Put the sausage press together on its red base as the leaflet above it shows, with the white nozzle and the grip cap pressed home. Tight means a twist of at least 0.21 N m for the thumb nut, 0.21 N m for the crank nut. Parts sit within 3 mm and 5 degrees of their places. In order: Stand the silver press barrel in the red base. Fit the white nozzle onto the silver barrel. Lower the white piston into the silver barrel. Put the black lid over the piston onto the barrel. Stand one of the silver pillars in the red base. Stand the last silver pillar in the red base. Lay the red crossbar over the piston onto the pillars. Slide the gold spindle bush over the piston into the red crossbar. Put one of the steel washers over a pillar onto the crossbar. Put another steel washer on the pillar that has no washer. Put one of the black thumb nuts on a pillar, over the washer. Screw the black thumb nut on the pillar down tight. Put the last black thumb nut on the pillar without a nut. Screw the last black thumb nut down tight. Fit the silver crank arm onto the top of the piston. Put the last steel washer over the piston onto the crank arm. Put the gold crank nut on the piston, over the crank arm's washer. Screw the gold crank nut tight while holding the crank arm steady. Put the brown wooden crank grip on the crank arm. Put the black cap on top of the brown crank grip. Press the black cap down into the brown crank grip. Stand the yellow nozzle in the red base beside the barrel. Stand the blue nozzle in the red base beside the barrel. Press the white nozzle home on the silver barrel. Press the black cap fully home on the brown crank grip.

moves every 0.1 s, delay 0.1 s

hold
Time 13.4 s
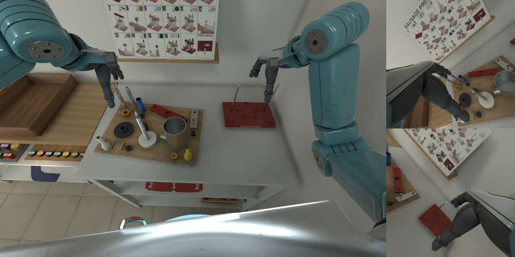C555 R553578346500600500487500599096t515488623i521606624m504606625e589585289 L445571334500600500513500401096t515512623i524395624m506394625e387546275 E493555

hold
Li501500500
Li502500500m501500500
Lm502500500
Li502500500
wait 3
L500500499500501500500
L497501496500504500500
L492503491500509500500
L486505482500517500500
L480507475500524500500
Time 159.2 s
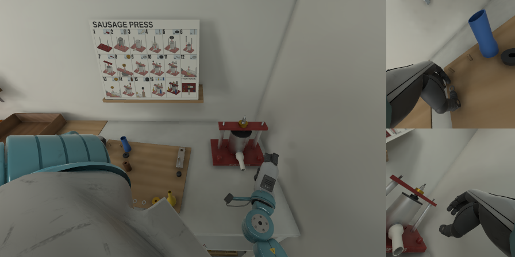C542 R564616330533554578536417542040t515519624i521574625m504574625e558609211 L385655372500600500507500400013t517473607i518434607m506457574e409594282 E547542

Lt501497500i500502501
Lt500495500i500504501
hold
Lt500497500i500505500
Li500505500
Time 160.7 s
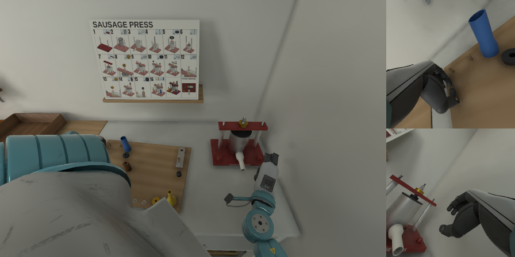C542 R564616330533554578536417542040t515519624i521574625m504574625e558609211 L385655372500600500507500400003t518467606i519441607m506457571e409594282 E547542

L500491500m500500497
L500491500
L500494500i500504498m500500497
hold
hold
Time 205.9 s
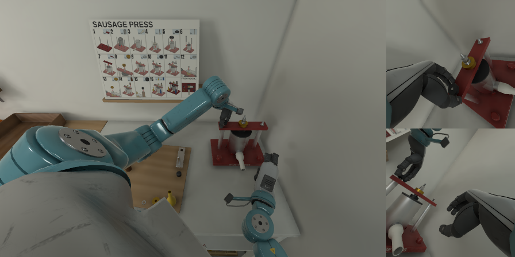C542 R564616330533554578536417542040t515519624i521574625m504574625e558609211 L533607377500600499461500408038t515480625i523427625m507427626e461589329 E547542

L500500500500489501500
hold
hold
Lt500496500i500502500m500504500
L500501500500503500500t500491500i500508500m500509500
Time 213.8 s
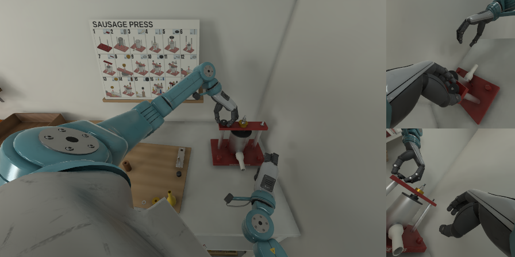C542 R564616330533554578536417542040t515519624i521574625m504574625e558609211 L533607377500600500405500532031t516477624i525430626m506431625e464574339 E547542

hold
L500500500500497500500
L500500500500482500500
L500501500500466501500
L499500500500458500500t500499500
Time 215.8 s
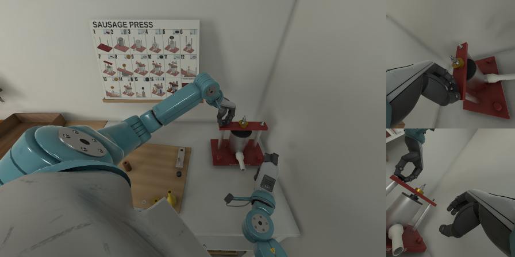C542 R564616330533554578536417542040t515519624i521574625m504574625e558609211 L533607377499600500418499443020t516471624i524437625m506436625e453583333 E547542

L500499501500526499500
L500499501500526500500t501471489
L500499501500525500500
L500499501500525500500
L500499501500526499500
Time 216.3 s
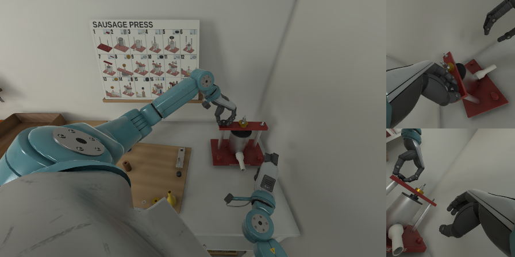C542 R564616330533554578536417542040t515519624i521574625m504574625e558609211 L533607377500600500401499485019t517472624i525438626m506436626e454579336 E547542

L500499501500526499500
L500499501500526500500
L500499501500524500500t500471489
L500499501500515500500
hold
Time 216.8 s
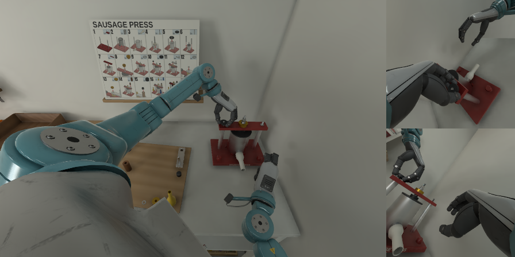C542 R564616330533554578536417542040t515519624i521574625m504574625e558609211 L533607377500600499404500529019t516472624i525438626m506436626e462574339 E547542

hold
Lt499478492i497511496m500511495
Lt500492498i499504499m500504499
Lt500501500i500499500m500499500
Lt500501500m500499500
Lt500501500i500498500m500498500
Lt500502500i500498500m500498500
Lt500505499i500493499m500495499
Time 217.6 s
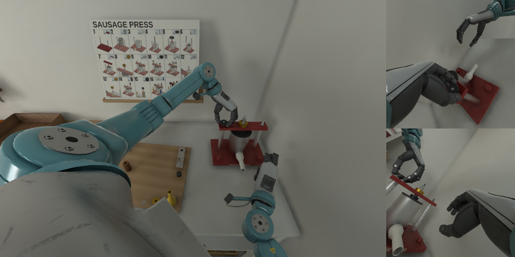C542 R564616330533554578536417542040t515519624i521574625m504574625e558609211 L533607377500600500405500531024t517474625i525435626m506434626e463574339 E547542

Lt499508499i499489499m500493499
Lt499505500i499492500
Li499497500
L500500500500498500500
L500501500500482500500t499499500
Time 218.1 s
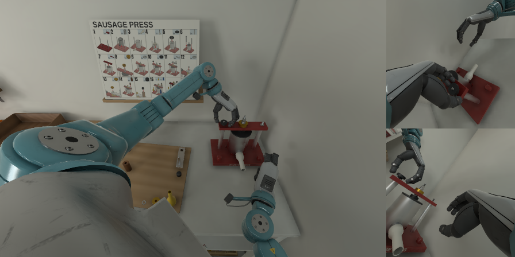C542 R564616330533554578536417542040t515519624i521574625m504574625e558609211 L533607377500600500405500531040t516481624i524425626m506427625e463574339 E547542

L500501500500465500500
L499500499500458500500
L500499499500457500500
L501500500500456500500e489513491
L501500500500456500500
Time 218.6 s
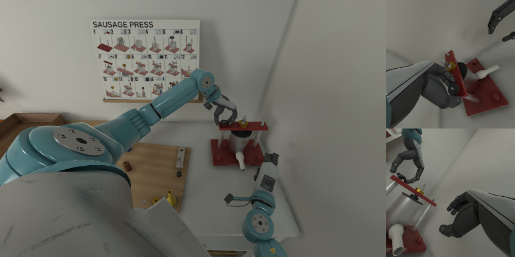C542 R564616330533554578536417542040t515519624i521574625m504574625e558609211 L533607377499600500406499467038t515480624i524426625m506426625e453579336 E547542

L500500500500456499500
L500500500500458499500t500498500i500503500m501502500
L500500500500473500500t500492500i500508500m501508500
Lt500488500i500512500m500512500
L500500501500498500500t500489500i500512500m500512500
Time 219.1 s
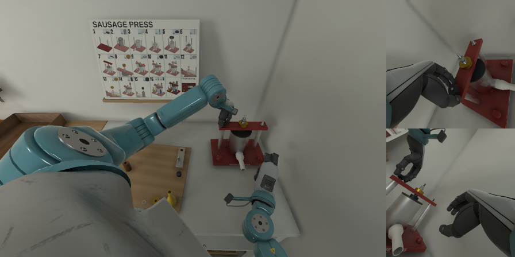C542 R564616330533554578536417542040t515519624i521574625m504574625e558609211 L533607377500600500444500417030t515476624i524431625m507431625e456585333 E547542

L500501501500501500500t500501500i500506500m500505500
L500501500500510500500t501494498i499503499m500502499
L500501500500519500500t502482494i498507497m499506496
L500501500500524500500t503472490i498511495m499510494
L500500500500526500500t503471489i498513495m499511494
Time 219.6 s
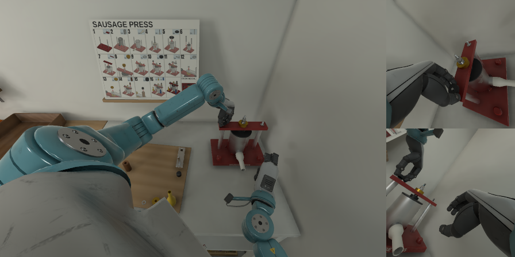C542 R564616330533554578536417542040t515519624i521574625m504574625e558609211 L533607377500600500430500428021t516473624i524436626m506437625e454584333 E547542

L500500500500526500500t502472490i498515495m500512495
L501499500500525500500
L501499500500525500500m500511496
L500500500500525500500
L500500500500525500500
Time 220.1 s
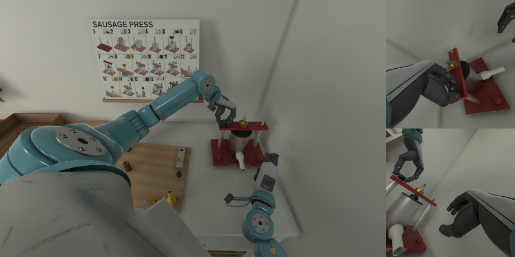C542 R564616330533554578536417542040t515519624i521574625m504574625e558609211 L533607377500600500405500468020t515472624i525436625m507437625e452580335 E547542

L500500500500526500500
L500500500500526500500
L500500500500525500500
L500500500500525500500
L500499500500524500500
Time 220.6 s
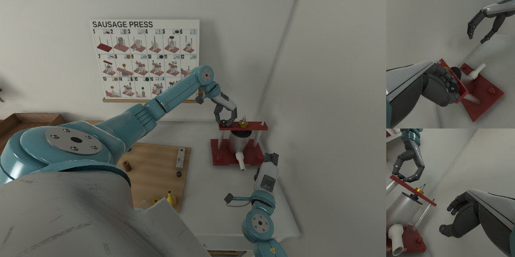C542 R564616330533554578536417542040t515519624i521574625m504574625e558609211 L533607377500600500401500514020t515472624i525436625m507437625e458576338 E547542

L500499500500515500500
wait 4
Lt501486496i498508498m500506498
Lt500499500i500501500m500501500
Lt500501500i500499500m500499500
Lt500501500i500498500m500499500
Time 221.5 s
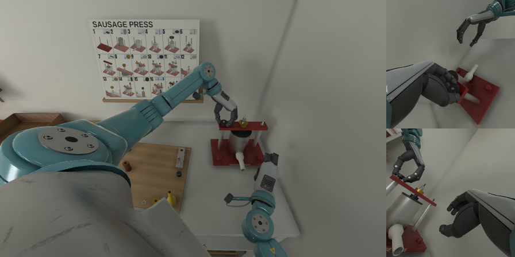C542 R564616330533554578536417542040t515519624i521574625m504574625e558609211 L533607377500600499405500531023t515474624i525435626m507436626e463573340 E547542

Lt500501500i500498500m500498500
Lt500502500i500497500m500497500
Lt500507500i500493500m500491500
Lt500506500i499494500
Lt500504500m500495500
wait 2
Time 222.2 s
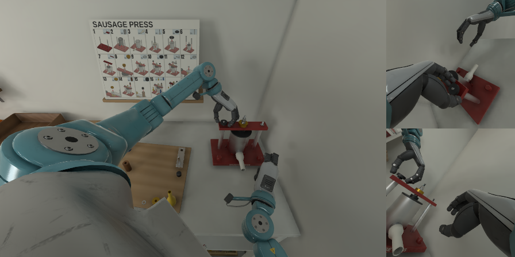C542 R564616330533554578536417542040t515519624i521574625m504574625e558609211 L533607377500600500405500531038t515480624i524427626m507426626e463573340 E547542

hold
L500501500500491500500
L500501500500474500500
L499501500500461501500
L500499499500456500500
L501500499500456500500
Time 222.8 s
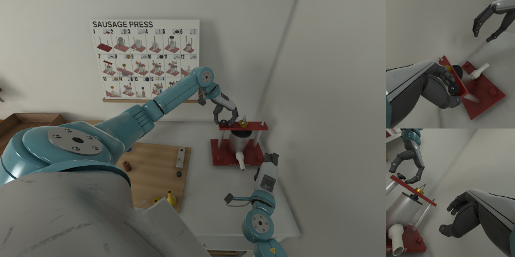C542 R564616330533554578536417542040t515519624i521574625m504574625e558609211 L533607378499600500400499491038t515480624i524427626m507427626e456576338 E547542

L500500500500456500500e492512491
L500500500500456500500
L500500500500455499500
L501500500501465499500t500494500i500507500m500506500
L501500500500482500500t500488500i500513500m500512500
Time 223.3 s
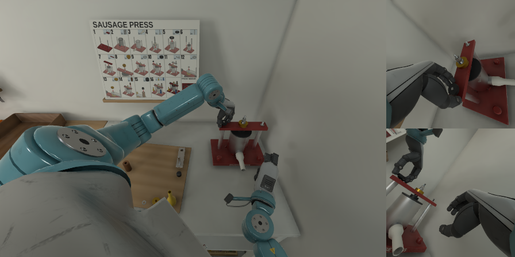C542 R564616330533554578536417542040t515519624i521574625m504574625e558609211 L533607377500600500437500422038t515480624i524427626m507427626e453583334 E547542

Lt500488500i500514500m500513500
L499500501500499500500t500489500i500508499m500506499
L499500500500505500500t501495498i499504498
L499501500500515500500t502484495i498508497m499508496
L500501501500523500500t503474490i497514495m499513494
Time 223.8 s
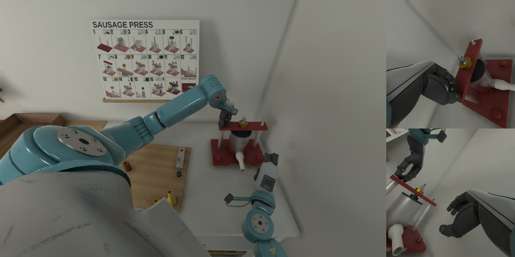C542 R564616330533554578536417542040t515519624i521574625m504574625e558609211 L533607377500600500440500420022t515473625i525437626m507435626e455584333 E547542

L500500500500525500500t502472489i497515494m499514493
L500500500500526500500t501471489i497516495m499514494
L500499501500526500500
L499499501500525500500t500475491i498514495m500513495
L499500501500525499500t500473490i498515495
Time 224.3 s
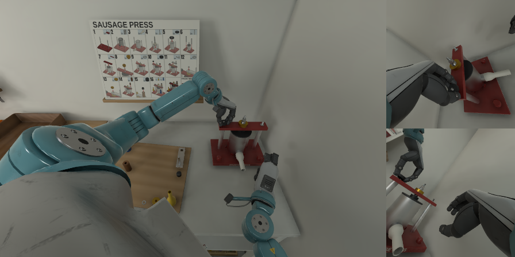C542 R564616330533554578536417542040t515519624i521574625m504574625e558609211 L534607377500600500411499455020t517472624i524438626m506436625e451580335 E547542

L500500501500525500500t500472489i497516494m500514494
L500499501500525500500
L500500501500526500500t499472489
L500500501500526500500
L500499501500525500500
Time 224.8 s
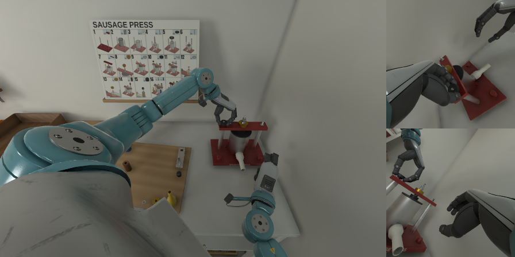C542 R564616330533554578536417542040t515519624i521574625m504574625e558609211 L533607377500600500400500500020t517472624i524438626m507436625e455577338 E547542

L500499501500525500500
L500499501500520500500
L500499501500510500500
hold
hold
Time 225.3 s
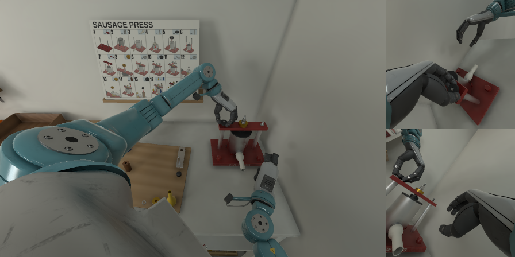C542 R564616330533554578536417542040t515519624i521574625m504574625e558609211 L533607377500600499405501532020t516472624i524438626m507436625e462573340 E547542

Lt499478493i498512496m499511496
Lt499493498i499504499m500504499
Lt500501500i500499500m500499500
Lt500501500i500499500m500499500
Lt500501500i500498500m500498500
Lt500502500i500498500m500498500
Lt499505499i499493499m500495499
Lt499508500i499490499m500493499
Lt499505500i500492499
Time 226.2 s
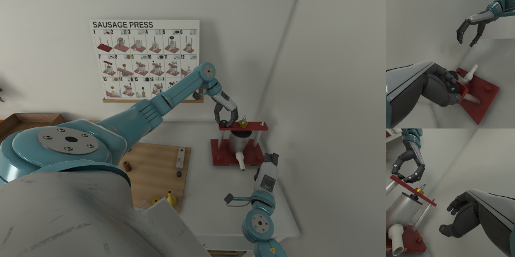C542 R564616330533554578536417542040t515519624i521574625m504574625e558609211 L533607377500600499405500531028t516475624i524433626m507432626e463573340 E547542

Lt499502500i500497500m500497500
L500501500500497500500
L500501500500482500500
L499500500500466501500
L499500499500458500500
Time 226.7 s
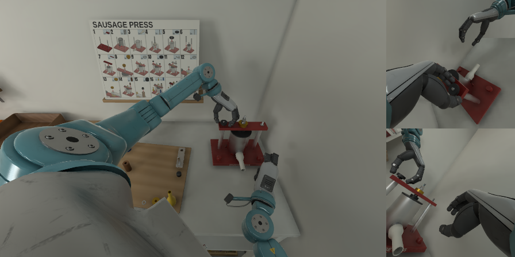C542 R564616330533554578536417542040t515519624i521574625m504574625e558609211 L533607377500600500402500521039t515480624i524426625m507427625e460574339 E547542

L500500499500456500500
L501500500500456500500
L501500500500456500500
L500500500500456500500
L500500500500458499500t500497500i500503500m500503500
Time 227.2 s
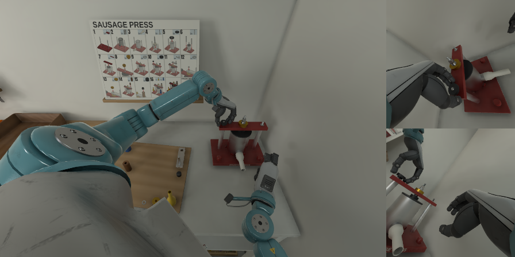C542 R564616330533554578536417542040t515519624i521574625m504574625e558609211 L533607377499600500416499445039t515480624i524426625m507427625e451579335 E547542

L501500500500473499500t500492500i500508500m500508500
L500500500500489500500t500488500i500512500m500512500
Lt500489500i500512500m500512500
L500500501500502500500t500499500i500500499m500500499
L500501501500510500500t501489496i499503498m499503497
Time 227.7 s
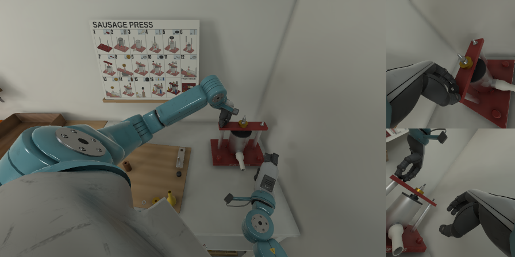C542 R564616330533554578536417542040t515519624i521574625m504574625e558609211 L533607377500600500445500416023t515474625i524435626m507435626e455582334 E547542

L500501500500520500500t502478492i498507496m499507495
L500500500500525500500t502473490i498511496m499510495
L501500501500526500500t501475491
L501499501500525500500t501478493i499513497m500510497
L501499501500525499500t500482494i499511497m500507498
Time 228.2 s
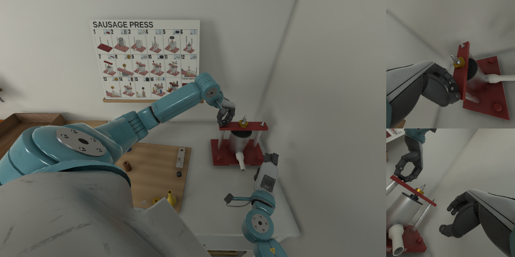C542 R564616330533554578536417542040t515519624i521574625m504574625e558609211 L533607377499600500421499439021t516471624i523435625m506436624e451580335 E547542

L501499501500525499500t500479493i499512497m500509498
L501500500500525500500t500481494i499510497m500507498
L501500500500526500500t500478493i499511497m500508497
L501500500500526500500t500475491i498512496m500510496
L500500500500526500500t501474491i498513496
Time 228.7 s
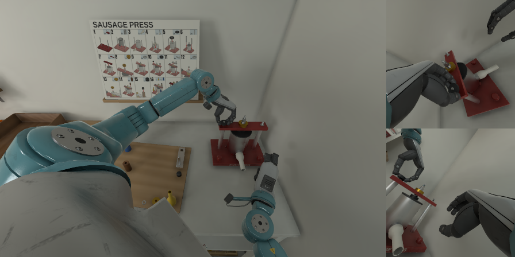C542 R564616330533554578536417542040t515519624i521574625m504574625e558609211 L533607377500600500402500481021t516472624i524436625m506437625e452576337 E547542

L500500500500525500500
L501500500500525500500t500477492i498512496m500509496
L501500500500524500500t499482494i499509497m500506497
L501499500500515500500t500479493i499510497m500508497
Lt500477492i498512496m500509496
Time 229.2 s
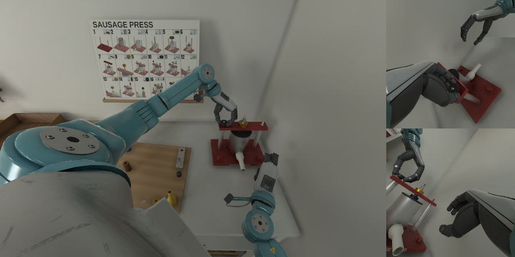C542 R564616330533554578536417542040t515519624i521574625m504574625e558609211 L533607377500600500404500527021t516472624i524436625m506437625e461573340 E547542

L500499500500501500500t501474491i498513496m499510496
hold
Lt500481494i499510497m500507497
Lt500487496i499507498m500505498
Lt500495499i499502499m500502499
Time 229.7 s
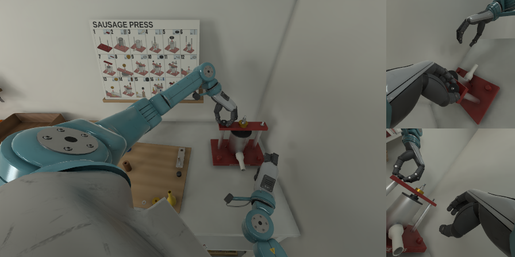C542 R564616330533554578536417542040t515519624i521574625m504574625e558609211 L533607377500600500405500532021t516472624i524435625m506436625e462572340 E547542

Lt500501500i500499500m499500500
Lt500501500i500499500m500499500
Lt500501500i500498500m500498500
Lt500501500i500498500m500497500
Lt500505500i500494500m500494500
Lt500506500m500493500
hold
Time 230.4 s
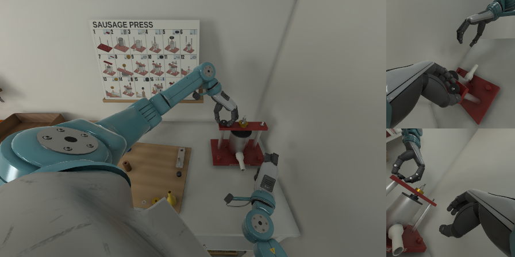C542 R564616330533554578536417542040t515519624i521574625m504574625e558609211 L533607377500600500405500531031t516477624i524430625m506431625e462572340 E547542

Lt500502500i500498500
L500501500500497500500
L500501500500482501500
L500501500500466501500
L499500500500458500500
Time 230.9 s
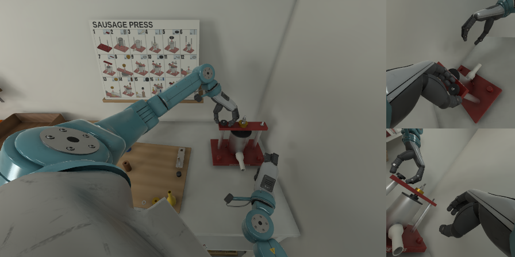C542 R564616330533554578536417542040t515519624i521574625m504574625e558609211 L533607377499600500402500521038t515480624i524427625m506427625e459573340 E547542

L499500499500456499500
L500500499500455499500e487512492
L501500500500456500500
L501500500500456500500
L501499500500458500500t500497500i500502500m501502500
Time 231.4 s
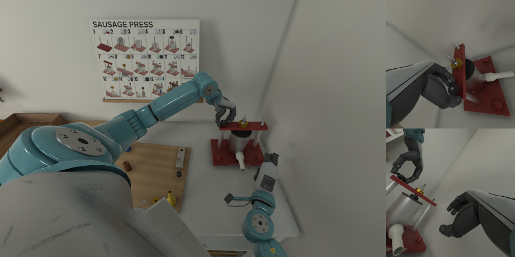C542 R564616330533554578536417542040t515519624i521574625m504574625e558609211 L533607377500600500421499439038t515480624i524427625m506427625e450579336 E547542

L500500500500473500500t500491500i500508500m501507500
L500500501500489500500t500488500i500512500m500511500
Lt500489500i500512500m500511500
L500500500500501500500t500499500i499500500m500499500
L500500500500510500500t501489496i498502498m500502498
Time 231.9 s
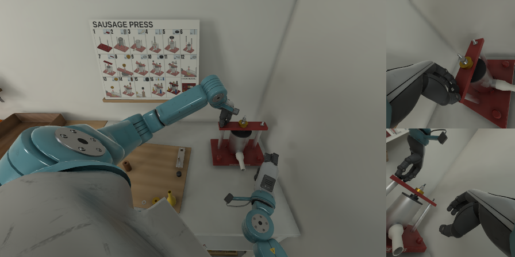C542 R564616330533554578536417542040t515519624i521574625m504574625e558609211 L533607377500600500445500416023t516473625i525436626m506435626e455582334 E547542

L500501500500520500500t502478492i498507497m499507496
L499500501500525500500t502473490i498511496m499511495
L500499501500526499500t501476491i499511496
L501499502500526499500t500475491i498514496m500513495
L500499502500525500500
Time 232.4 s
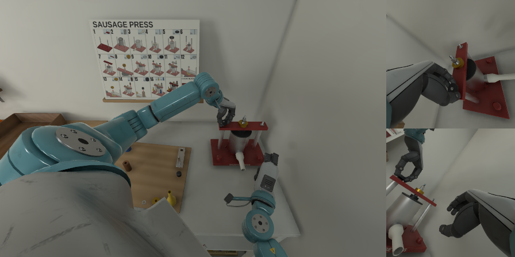C542 R564616330533554578536417542040t515519624i521574625m504574625e558609211 L533607377500600499421499439020t517470624i523435625m506435624e450579335 E547542

L500499501500525500500
L500499501500526499500t499474490
L500499501500526499500
L501499501500526500500
L501499501501526500500
